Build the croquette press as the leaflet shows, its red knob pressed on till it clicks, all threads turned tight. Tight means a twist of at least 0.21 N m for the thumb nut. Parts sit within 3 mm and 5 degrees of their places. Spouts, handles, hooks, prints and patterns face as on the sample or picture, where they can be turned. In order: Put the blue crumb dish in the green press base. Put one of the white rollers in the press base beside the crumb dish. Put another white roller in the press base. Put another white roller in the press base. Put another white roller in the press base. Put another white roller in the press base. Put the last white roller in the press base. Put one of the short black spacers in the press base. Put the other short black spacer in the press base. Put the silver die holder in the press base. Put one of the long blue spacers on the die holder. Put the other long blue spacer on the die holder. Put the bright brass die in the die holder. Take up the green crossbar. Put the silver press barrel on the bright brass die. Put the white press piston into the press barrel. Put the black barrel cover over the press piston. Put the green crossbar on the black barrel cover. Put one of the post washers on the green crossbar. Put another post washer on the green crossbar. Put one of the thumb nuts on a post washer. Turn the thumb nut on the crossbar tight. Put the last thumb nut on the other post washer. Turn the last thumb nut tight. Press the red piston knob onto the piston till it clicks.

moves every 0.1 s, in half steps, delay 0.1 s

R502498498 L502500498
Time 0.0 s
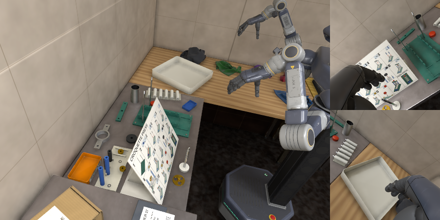C540 R650630601500600500403500523096t515488623i521606624m504606625r487607622l472604602e729634603 L599636445500600500597500477096t515512623i521394624m504394625r487393622l472396602e630637382

Re486508505
Re466526511
Re447542516
Re441542514 L502498500
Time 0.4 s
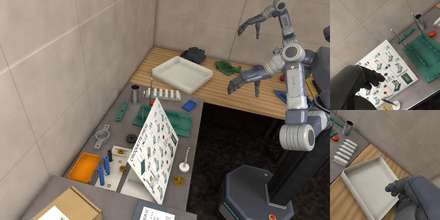C540 R650630601500600500403500523096t515488623i521606624m504606625r487607622l472604602e722639605 L599636445500600500597500477096t515512623i521394624m504394625r487393622l472396602e630637382

hold
R504500498e484506501
hold
hold
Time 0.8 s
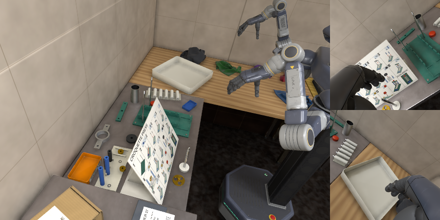C540 R650630601501600500403500523096t515488623i521606624m504606625r487607622l472604602e718643606 L599636445500600500597500477096t515512623i521394624m504394625r487393622l472396602e630638382

hold
hold
B503501500
B511503500
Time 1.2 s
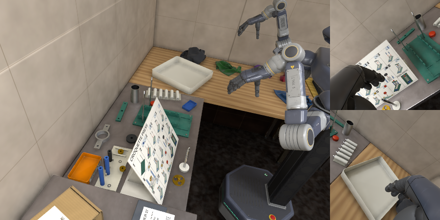C540 R650630601500600500403500523096t515488623i521606624m504606625r487607622l472604602e717642606 L599636445500600500597500477096t515512623i521394624m504394625r487393622l472396602e629637382

B520505499
B529507499
B538509499
B545511499
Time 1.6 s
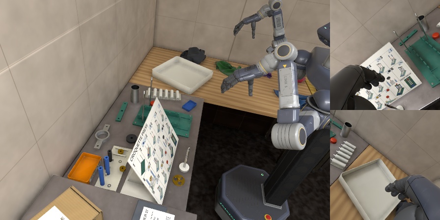C540 R638630601500600500403500523096t515488623i521606624m504606625r487607622l472604602e705642606 L587636446500600500597500477096t515512623i521394624m504394625r487393622l472396602e617638382

B550512499
B553513498
B556514498
B556514498
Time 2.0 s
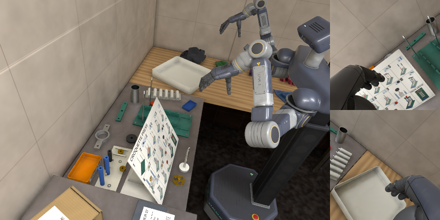C540 R614630601501600500403500524096t515488623i521606624m504606625r487607622l472604602e681642606 L562636446500600500597500476096t515512623i521394624m504394625r487393622l472396602e592638382

B555513499
B552513499
B548512499
B542510498
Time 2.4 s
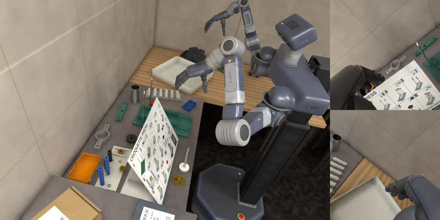C540 R590630601501600500403501524096t515488623i521606624m504606625r487607622l472604602e658642606 L537636446500600500597500476096t515512623i521394624m504394625r487393622l472396602e568637382

B535508499
B527507499
B518505500
B509502500
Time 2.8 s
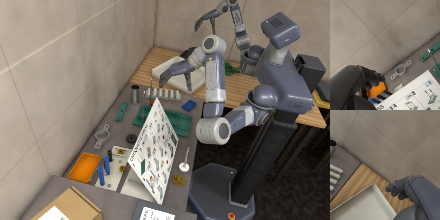C540 R577630602501600500403501524096t515488623i521606624m504606625r487607622l472604602e646642606 L524636447500600500597500476096t515512623i521394624m504394625r487393622l472396602e555637383

hold
hold
hold
hold
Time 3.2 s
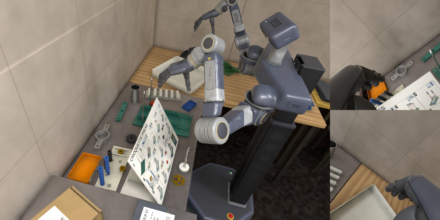C540 R578630602500600500403500524096t515488623i521606624m504606625r487607622l472604602e645642606 L525636447500600500597500476096t515512623i521394624m504394625r487393622l472396602e554637383

hold
R498500498
hold
hold
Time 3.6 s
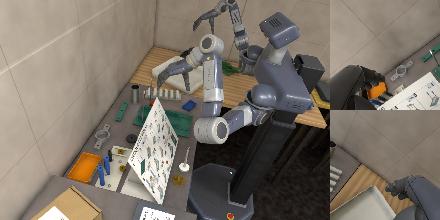C540 R577630602501600500403500524096t515488623i521606624m504606625r487607622l472604602e645642606 L524636447500600500597500476096t515512623i521394624m504394625r487393622l472396602e554638383

hold
hold
hold
Ri501500500r500487501l500497502
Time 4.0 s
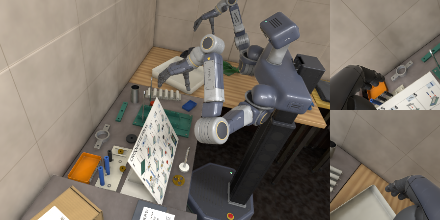C540 R577630602500600500403500524096t515488623i521606624m504606625r487607622l472604602e645642606 L524636447500600500597500476096t515512623i521394624m504394625r487393622l472396602e554637383

Ri502500500m501500500r500460494l502476507
Ri502500500m502500500r502440468l506444494
Rm502500500r503451451l507441464
Rr502478455l504465454
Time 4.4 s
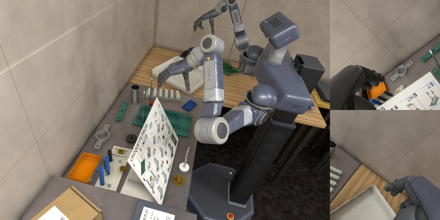C540 R577630602500600500403500524096t515488623i523605624m506606625r489544590l478546594e645642606 L524636447500600500597500476096t515512623i521394624m504394625r487393622l472396602e554637383

Rr501496477l501493469
Rl500501487
Rt500501501i500497501m500498500r500501497
R499488480500502500500t500510501i500487501m500490500e508482498
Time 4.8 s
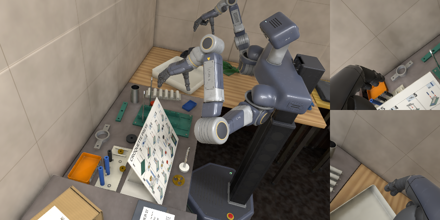C540 R577630602500600500403500524096t515488623i523605625m506606625r490540567l478539561e645642606 L524636447500600500597500476096t515512623i521394624m504394625r487393622l472396602e554637383

R497476454500504500500t500513501i500486501m500488500r500500499e524450491
R492496432500508500500t500513501i501490500m500488500e530458490
R486534421500510500500t500506500m500495500e522484495
R480564427500510500500i500501500m500499500e522494495
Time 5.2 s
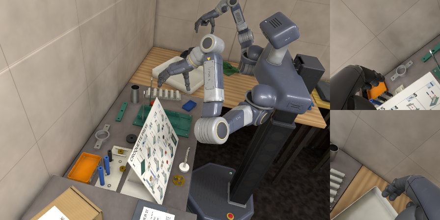C540 R575631589501600501404500530073t515503624i524590626m506592625r490540566l479539560e650635604 L524636447500600500597500476096t515512623i521394624m504394625r487393622l472396602e554637383

R479582441498512500500t500512500i499494500m500495500r500500499l500501498e516510499
R479592451498512502500t500503500i499500500m500499500r500501500l500500499e502528504
R480594455500510502500t500498500i500500499m500498500r500500501e492532506
R480594459500510500500i501502500r500500501e486528507
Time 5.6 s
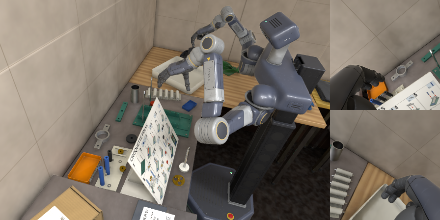C540 R570651577500600501407500538067t515507624i523589625m506590625r490540566l478539559e651639605 L524636447500600500597500476096t515512623i521394624m504394625r487393622l472396602e554638383

R480596461500512500500e482526507
R480596463500512502500t500499500e478524505
R482596463500512502500e474526507
R484598463500512500500e464526508
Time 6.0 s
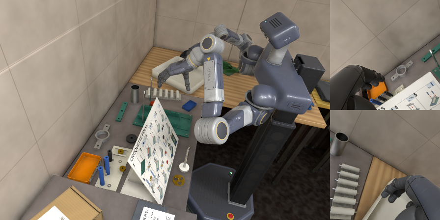C540 R565673569500600500411500546070t515504624i524590626m506589625r490540566l478539559e647644606 L524636447500600500597500476096t515512623i521394624m504394625r487393622l472396602e554637383

R486598463500510500500e454528505
R502498500500500500500e498500500 Le500500500
hold
hold
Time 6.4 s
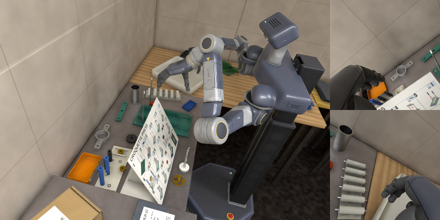C540 R564679567500600500412500548070t515504624i524590626m506589625r490540566l478539559e644646606 L524636447500600500597500476096t515512623i521394624m504394625r487393622l472396602e554638383

hold
hold
R500498494 L498500498
R499486474500502500500 L485492491
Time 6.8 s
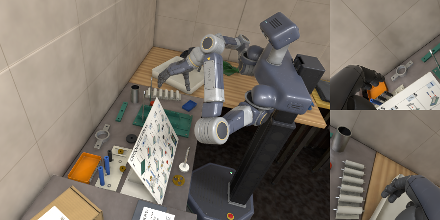C540 R564678566501600500412501548070t515504624i524590626m506589625r490540566l478539559e644646606 L523636447500600500597500476096t515512623i521394624m504394625r487393622l472396602e554638383

R497480450500504500500 L471490484
R493514438500508500500 L471520484e511512483
R489560437500510500500 L483556489e528518464
R487588453500510500500 L510572503e543508452
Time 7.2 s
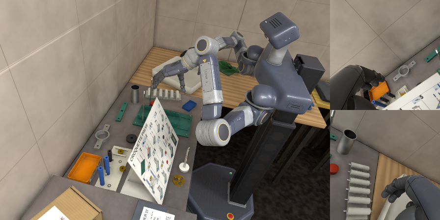C540 R562683555501600500415500552070t515504624i524590626m506589625r490540566l478539559e629641606 L518641444500600500597499476096t515512623i521394624m504394625r487393622l472396602e557639379

R492600470500508500500 L535572514e548492455
R499604480500508502500 L537562514e540492466
R507606482500510502500 L525548509e531496474
R521604483500510500500 L510528503e515496489
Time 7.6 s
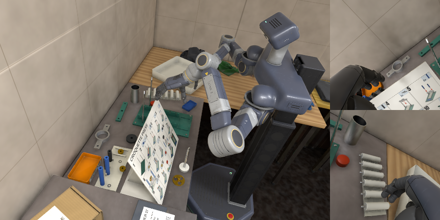C540 R561706549500600500419500558070t515504624i524590626m506589625r490540566l478539559e618650604 L524655447500600500597500476096t515512623i521394624m504394625r487393622l472396602e566638371

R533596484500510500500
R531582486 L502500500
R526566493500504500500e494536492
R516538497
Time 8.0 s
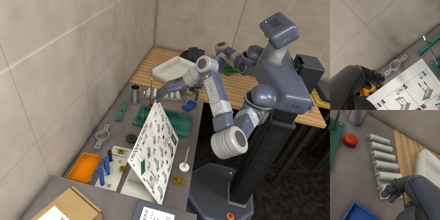C540 R567725546500600500422500562070t515504624i524590626m506589625r490540566l478539559e615661602 L524657447500600500597500476096t515512623i521394624m504394625r487393622l472396602e567638370

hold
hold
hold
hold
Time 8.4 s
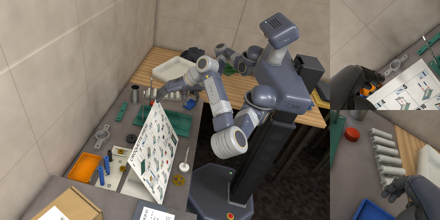C540 R567726546500600500422500563070t515504624i524590626m506589625r490540566l478539559e615662602 L524656447500600500597500476096t515512623i521394624m504394625r487393622l472396602e567638371

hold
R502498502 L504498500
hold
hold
